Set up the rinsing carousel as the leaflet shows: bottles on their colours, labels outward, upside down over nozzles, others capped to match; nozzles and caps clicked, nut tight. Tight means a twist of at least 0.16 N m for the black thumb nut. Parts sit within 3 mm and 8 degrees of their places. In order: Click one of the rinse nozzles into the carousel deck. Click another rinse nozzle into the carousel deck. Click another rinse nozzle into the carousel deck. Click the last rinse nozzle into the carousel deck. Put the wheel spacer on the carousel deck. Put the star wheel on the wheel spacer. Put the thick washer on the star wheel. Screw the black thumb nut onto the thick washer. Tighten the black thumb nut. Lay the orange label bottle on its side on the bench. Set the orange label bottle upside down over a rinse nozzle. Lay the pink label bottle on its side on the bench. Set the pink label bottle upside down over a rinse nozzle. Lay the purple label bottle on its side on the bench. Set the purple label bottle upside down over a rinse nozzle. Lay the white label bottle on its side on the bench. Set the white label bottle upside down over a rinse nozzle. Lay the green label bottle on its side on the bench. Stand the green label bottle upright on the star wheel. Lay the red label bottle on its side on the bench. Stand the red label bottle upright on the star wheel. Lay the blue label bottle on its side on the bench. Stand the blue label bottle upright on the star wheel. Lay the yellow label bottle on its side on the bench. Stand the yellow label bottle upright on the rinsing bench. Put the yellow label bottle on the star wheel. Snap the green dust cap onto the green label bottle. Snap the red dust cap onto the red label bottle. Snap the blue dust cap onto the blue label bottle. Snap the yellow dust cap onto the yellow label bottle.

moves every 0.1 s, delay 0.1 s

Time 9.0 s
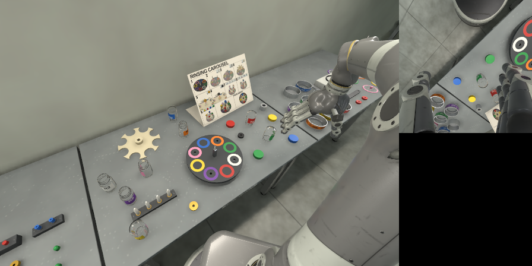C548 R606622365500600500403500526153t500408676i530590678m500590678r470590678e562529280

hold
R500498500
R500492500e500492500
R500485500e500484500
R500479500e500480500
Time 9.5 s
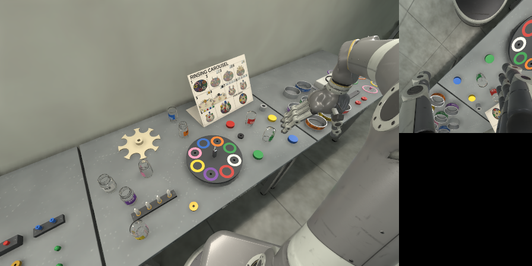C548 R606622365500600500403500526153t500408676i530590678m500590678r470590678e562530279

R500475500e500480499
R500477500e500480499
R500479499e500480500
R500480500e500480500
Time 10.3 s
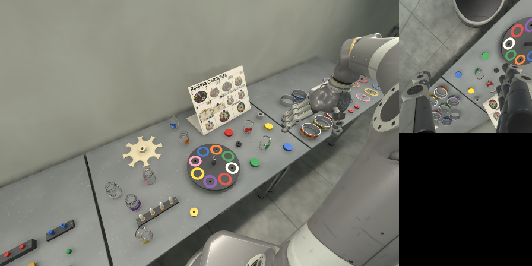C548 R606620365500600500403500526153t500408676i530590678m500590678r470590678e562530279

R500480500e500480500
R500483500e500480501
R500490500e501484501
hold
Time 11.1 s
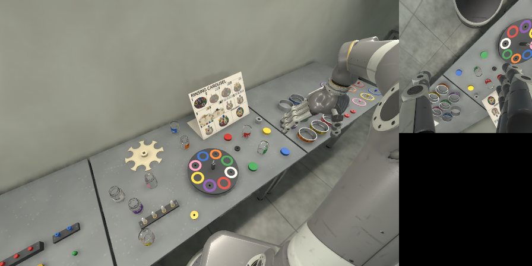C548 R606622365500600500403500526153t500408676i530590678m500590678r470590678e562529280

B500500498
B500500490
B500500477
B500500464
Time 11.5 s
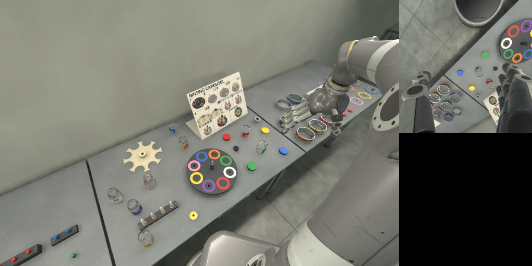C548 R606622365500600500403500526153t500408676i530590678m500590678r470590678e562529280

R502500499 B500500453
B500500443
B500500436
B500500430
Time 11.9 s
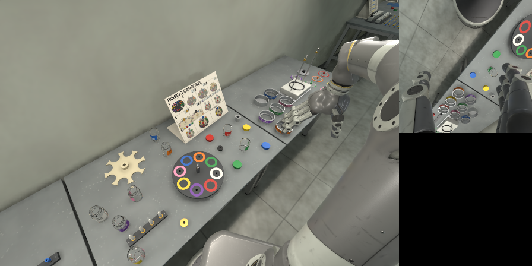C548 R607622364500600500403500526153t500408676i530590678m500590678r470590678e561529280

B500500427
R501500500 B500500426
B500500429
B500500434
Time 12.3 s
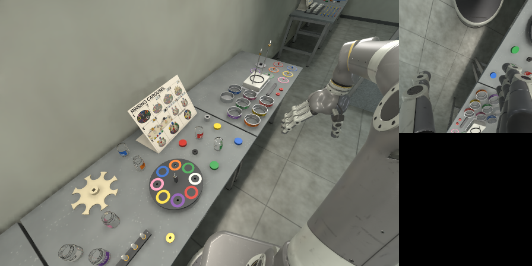C548 R607622364500600500403500526153t500408676i530590678m500590678r470590678e561529280

B500500440
R499499500 B500500449
B500500460
B500500472
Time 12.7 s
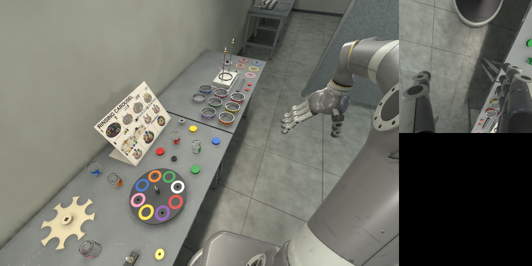C548 R607622364500600500403500526153t500408676i530590678m500590678r470590678e562529280

R499500500 B500500485
R498500500 B504500496
B514500501
B528500502
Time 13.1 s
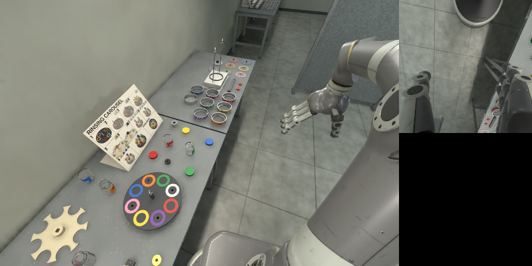C548 R606622365500600500403500526153t500408676i530590678m500590678r470590678e562529279

B541500501
B550500501
B556500501
B557500501
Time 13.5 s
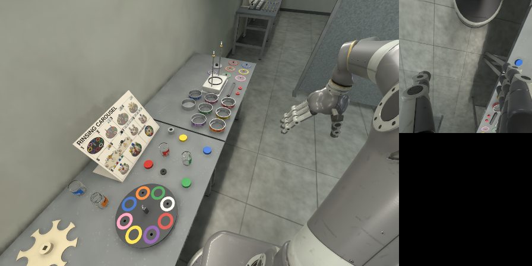C548 R606622364500600500403500526153t500408676i530590678m500590678r470590678e561529276

B554500501
B546500501
B535500501
B522500500
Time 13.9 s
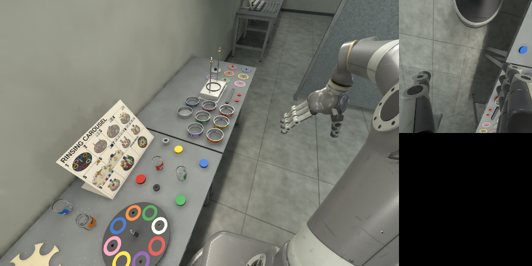C548 R606622364500600500403500526153t500408676i530590678m500590678r470590678e562529277

B508500501
B500500505
B499500511
B500500519
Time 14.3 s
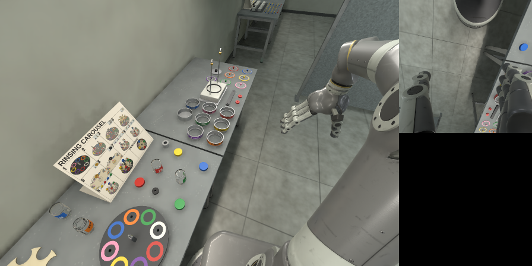C548 R606622365500600500403500526153t500408676i530590678m500590678r470590678e563529280

R500501502 B500500527
B500500534
R499499500 B500500540
B500500546
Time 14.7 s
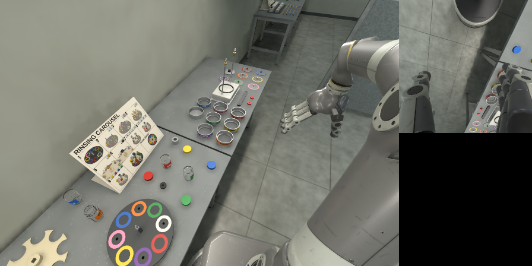C548 R606622365500600500403500526153t500408676i530590678m500590678r470590678e563529279

B500500552
R499500500 B500500558
B500500563
R499500500 B500500568
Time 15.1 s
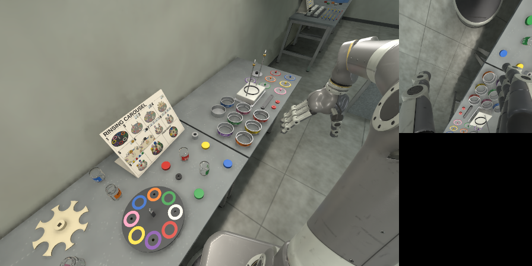C548 R606622365500600500403500526153t500408676i530590678m500590678r470590678e563529279

B500500572
B500500575
B500500577
B500500580
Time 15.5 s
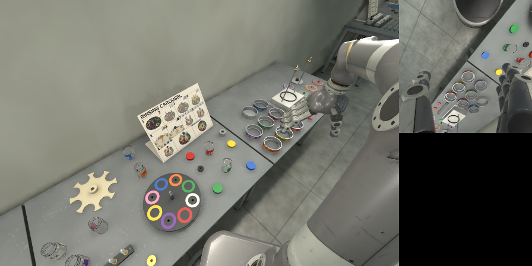C548 R606622365500600500403500526153t500408676i530590678m500590678r470590678e564529279

B500500582
B500500582
B500500582
B500500581
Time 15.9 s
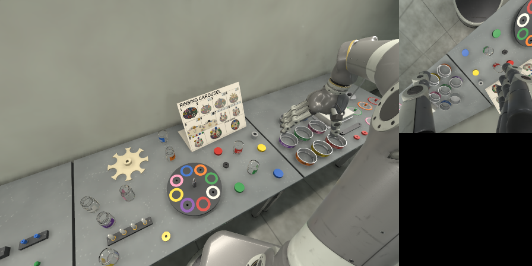C548 R606622365500600500403500526153t500408676i530590678m500590678r470590678e564529279

B500500580
B500500579
B500500576
B500500573
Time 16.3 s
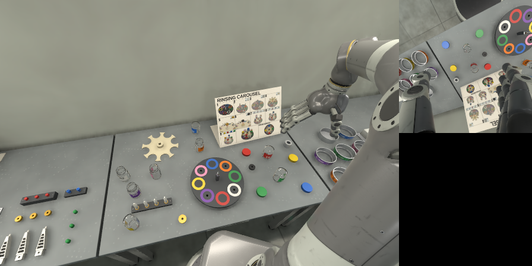C548 R606622365500600500403500526153t500408676i530590678m500590678r470590678e564529279

B500500569
B500500564
B500500560
B500500554
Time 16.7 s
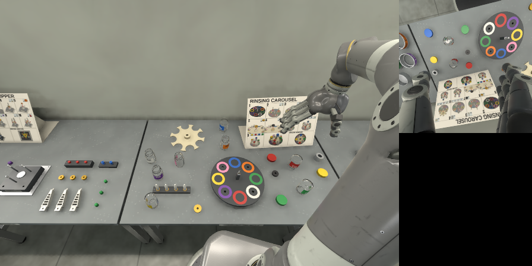C548 R606622365500600500403500526153t500408676i530590678m500590678r470590678e563529279

B500500549
B500500543
B500500536
R501500499 B500500529
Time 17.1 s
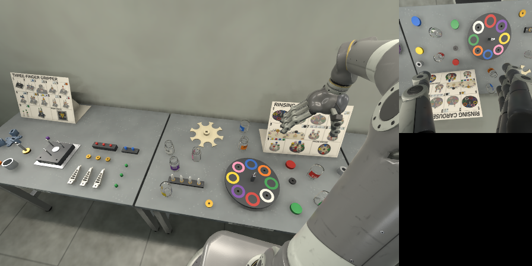C548 R606622365500600500403500526153t500408676i530590678m500590678r470590678e563529279

B500500521
B500500514
R501500500 B500500507
hold
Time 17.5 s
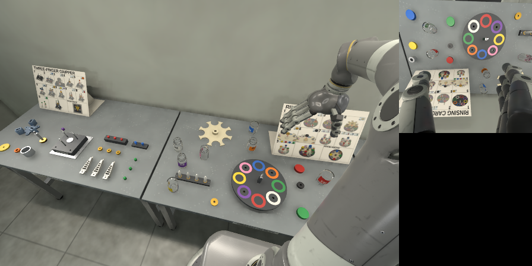C548 R606622365500600500403500526153t500408676i530590678m500590678r470590678e562529279

hold
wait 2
Ri500503499r500503499
Ri500513494r500513494
Ri500520490r500520490
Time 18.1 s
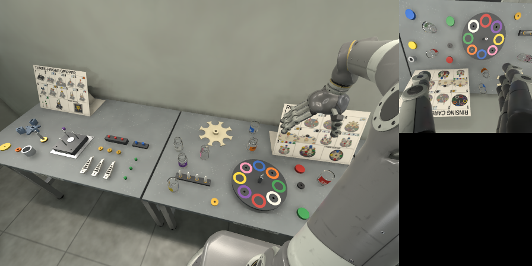C548 R606622365500600500403500526153t500408676i530592678m500590678r470592678e562529280

Ri500528482r500528482
Ri500522485r500522485
Ri500515489r500515489
Ri500508494r500508494
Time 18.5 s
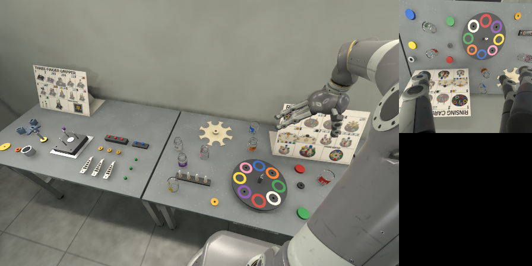C548 R606622365500600500403500526153t500407676i530620661m500590678r470620661e562529280

hold
Rt500501500m500499500
R492505499500496500500t500509500m500491500
R480512498500491500500t500512500m500488500
R467519496500487501500t500511500m500489500
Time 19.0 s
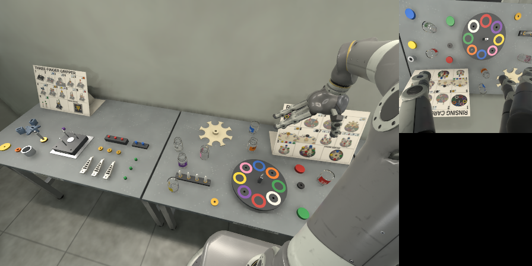C548 R605623365500600500403500523153t500409676i530623658m500588679r470623658e562529279

R456526494500486501500t500509499m500490499
R450530494500487501500t500508499m500489499
R449531494500487501500t500507500m500489500
R449531494500487501500t500507500m500488500
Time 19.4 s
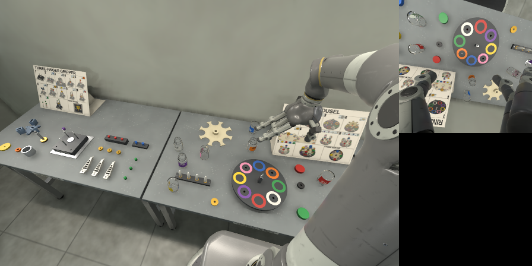C548 R584636362499600499400499501123t500424676i530623658m500570678r470623658e557527276

R449531493500486501500t500507500m500488500
R449531493500487501500t500508500m500488500
R449531493501487501500t500508500m500488500
R449531493500487502500t500508500m500488500
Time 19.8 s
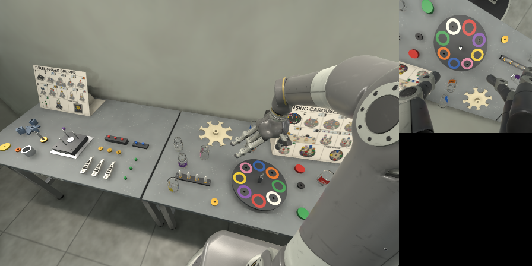C548 R564648360498600499401498483105t500430676i530623658m500558678r470623658e554527277

R449530494500487502500t500509500m500488500
R450530494500487502500t500509500m500488500
R450531493500486501500t500510500m500488500
R449531494500486501500t500510500m500488500
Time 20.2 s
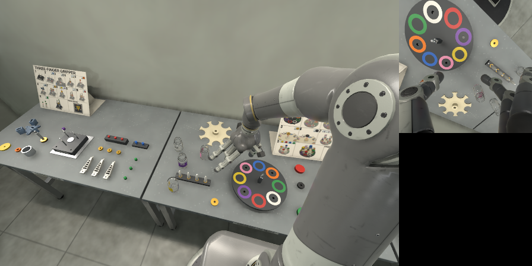C548 R542662357497600498407496463082t500439676i530623658m500544678r470623658e551529283

R449530494500487502500t500509500m500488500
R451531494500488502500t500511500m500490500
R453531494500488501500t500511500m500495500
R463527495500490501500t500512500m500496500
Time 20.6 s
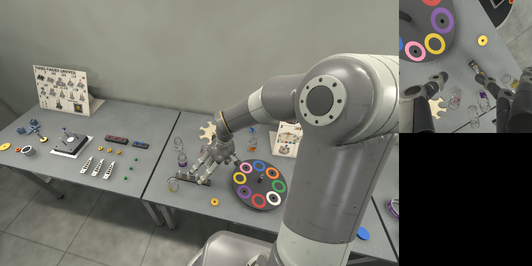C548 R519676354496600497417495445058t500450676i530623658m500531678r470623658e547534295

R479522497501494501500t500512500m500498500
R491514499t500513499
R497506500500499501500t500502499m500498499
R499502500t500506498i500499500m500490497r500499500
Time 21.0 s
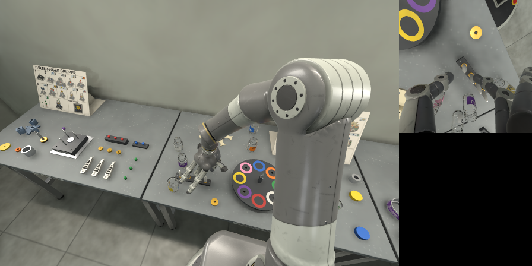C548 R508686353496600496422495437041t500463676i530623658m500527678r470623658e542539303

Rt500504500i500501499m500500501r500501499
Ri500502498m500502501r500502498
Rt500504501
Rt500501500m500498499
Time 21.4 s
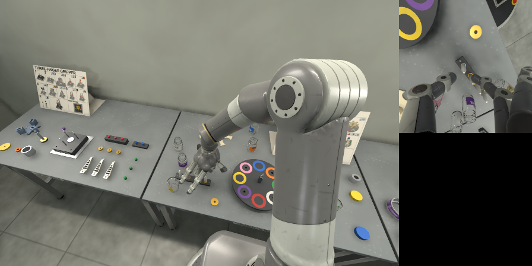C548 R507687353495600496423494437034t500468676i530621660m500525678r470621660e542539304

Rt500502500i500504496m500501500r500504496
Rt500501500i500503497m500499500r500503497
R501507500t500505500m500496500
R501519500
R501525501t500505500m500495500
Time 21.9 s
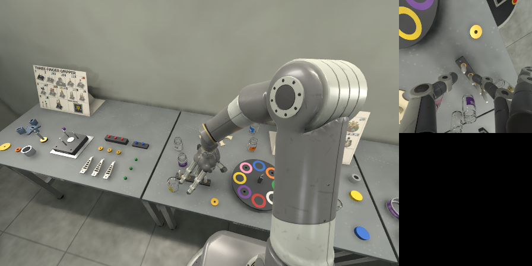C548 R508688353495600496423494437031t500471676i530621660m500525678r470621660e542540305

R500523501t500505500m500496500
R500517500501500500500t500505500m500496500
R500510499t500505500m500496500
R500505499t500505500m500496500
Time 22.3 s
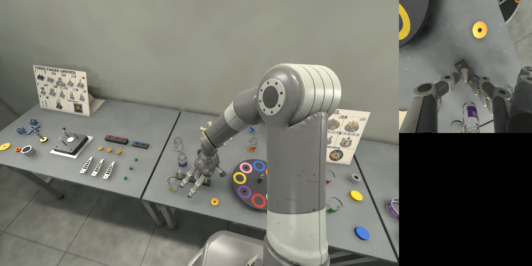C548 R508698353496600496423494437020t500476676i530621661m500519678r470621661e540545312

Rt500505500m500496500
Rt500505500m500496500
Rt500500501m500499500
R501491500t500506498i500502498m500489496r500502498
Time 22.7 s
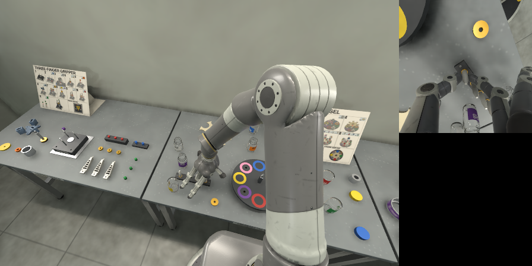C548 R508699353496600497423494436012t500481676i530621661m500516678r470621661e540546312

R502478499500499500500t500513494i500499501m500479490r500499501
R514472495500496500500t500519491i500495504m500472486r500495504
R531475488500495500500i500493505m500474487r500493505
R544481484499494500500t500518492i500492506m500473487r500492506e521482473
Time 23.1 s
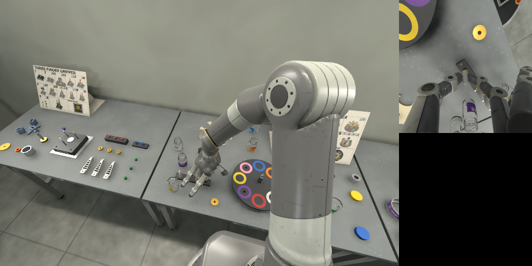C548 R511691352496600497425495434008t500482675i530619663m500514677r470618663e544541306

R550488482499493500500i500492506r500492506
R552493481500494500500i500492505r500492505
R554495481500494500500i500495503r500495503
R552496482499494499500
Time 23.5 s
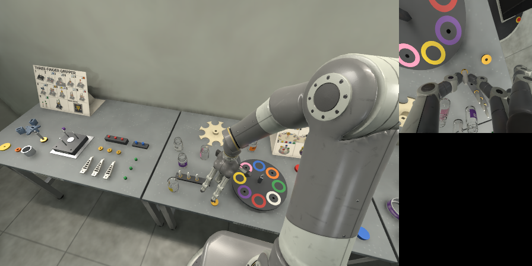C548 R531685344496600497431495427008t500483675i530609670m500514677r470609670e553534295

R548498483499495499500i500496502r500496502
R535504487499496499500
R520510492i500495503r500495503
R508510498500499500500i500495502r500495502
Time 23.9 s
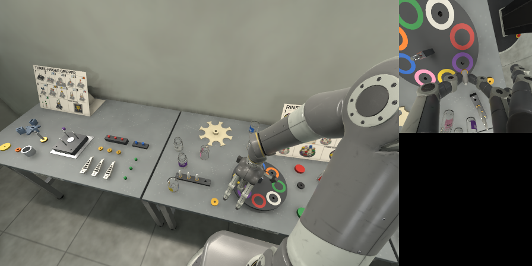C548 R552685337496600496438494422008t500483675i530604672m500514677r470604672e561532288

R503506500
hold
R500500500500500499500i500496502r500496502
hold
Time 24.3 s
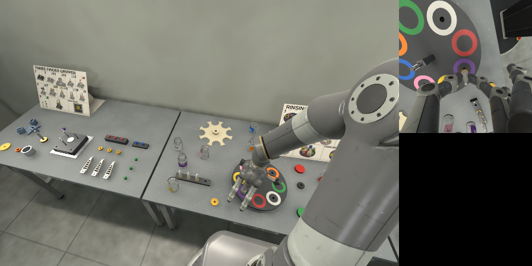C548 R554688336496600496438494422008t500483675i530598675m500514677r470598675e563533290

hold
hold
R500500500
R500501500
R500503500
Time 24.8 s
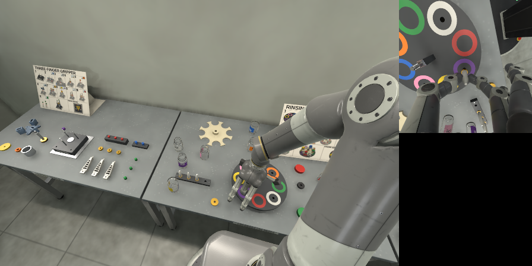C548 R554688336497600496438494421008t500483675i530595676m500514677r470595676e563533290

R500505500
R499505500
R499505500500500501500
R500506500
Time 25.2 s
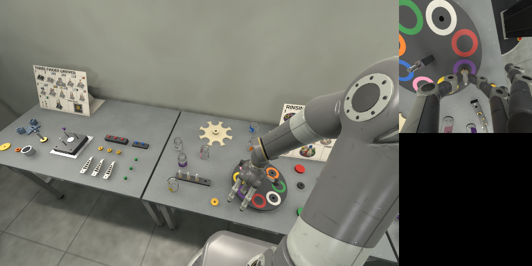C548 R554690336497600495438494422008t500483675i530595676m500514677r470595676e563534292

R501506500
R500506500
R500507500
R500508500
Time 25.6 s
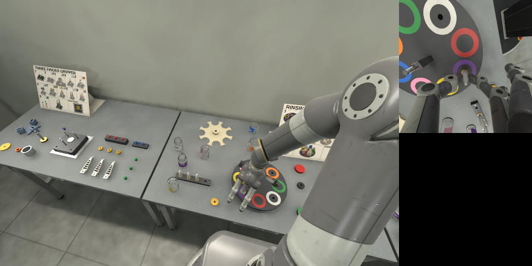C548 R554691336496600496438494421007t500483675i530595676m500514677r470595676e564535294

hold
hold
hold
R500500500
